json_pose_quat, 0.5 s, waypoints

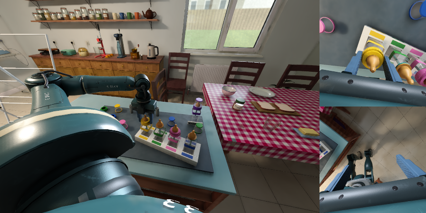R 392 -276 476, 0 0 -100, 0 -100 0, 110. L 324 412 140, 0 0 -100, 51 -86 0, 50. Base. Head 46 36. Camera 90 63 530, 56 58 -59, 72 -69 0
{"right": {"position": [0.392, -0.276, 0.476], "rotation": [0.001, -1.000, 0.000, 0.000], "gripper": 0.110}, "left": {"position": [0.324, 0.412, 0.140], "rotation": [0.000, -0.964, -0.264, -0.001], "gripper": 0.050}, "base": [0.000, 0.000, 0.000], "head": [0.805, 0.629]}

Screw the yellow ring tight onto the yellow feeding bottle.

{"right": {"position": [0.393, -0.276, 0.476]}, "left": {"position": [0.325, 0.412, 0.138], "rotation": [0.001, -0.991, 0.136, 0.000], "gripper": 0.045}}
